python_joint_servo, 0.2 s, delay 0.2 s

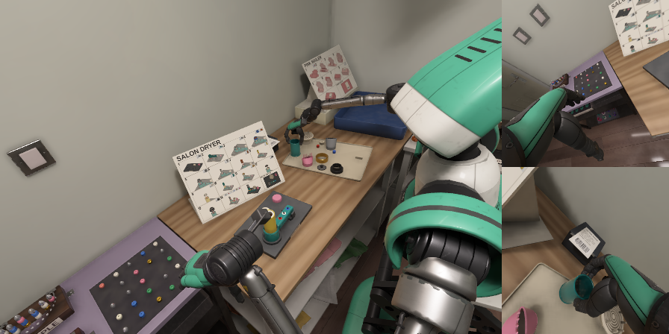R joints 96 63 -95 72 83 -42 13, 654 -434 81, 1 0 -100, 100 0 1, 44, tips 15 17 124, 24 76 125, 6 76 125, -10 40 62, -21 40 56. L joints 22 62 29 118 67 -101 12, 445 429 278, 0 0 -100, -100 0 0, 96, tips 15 12 123, 21 -106 124, 4 -106 125, -13 -107 122, -28 -104 102. Torso joints 184. Base. Camera 164 602 799, 49 -64 -59, -84 -52 -15
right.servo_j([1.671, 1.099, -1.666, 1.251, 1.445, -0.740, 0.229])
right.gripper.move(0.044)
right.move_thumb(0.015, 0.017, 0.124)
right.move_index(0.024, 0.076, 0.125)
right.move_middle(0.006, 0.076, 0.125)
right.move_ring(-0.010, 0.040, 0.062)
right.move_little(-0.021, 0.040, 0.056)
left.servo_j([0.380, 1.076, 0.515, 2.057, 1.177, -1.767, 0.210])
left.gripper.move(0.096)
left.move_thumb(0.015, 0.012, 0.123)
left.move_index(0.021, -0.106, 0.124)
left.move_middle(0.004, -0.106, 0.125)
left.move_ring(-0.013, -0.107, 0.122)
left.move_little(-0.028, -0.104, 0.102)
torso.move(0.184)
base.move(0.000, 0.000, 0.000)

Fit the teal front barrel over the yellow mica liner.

right.servo_j([1.731, 1.131, -1.642, 1.360, 1.385, -0.832, 0.316])
right.gripper.move(0.029)
right.move_thumb(0.016, 0.031, 0.122)
right.move_index(0.023, 0.068, 0.124)
right.move_middle(0.006, 0.068, 0.123)
right.move_ring(-0.010, 0.041, 0.058)
right.move_little(-0.021, 0.041, 0.053)
left.servo_j([0.379, 1.075, 0.516, 2.057, 1.176, -1.767, 0.209])
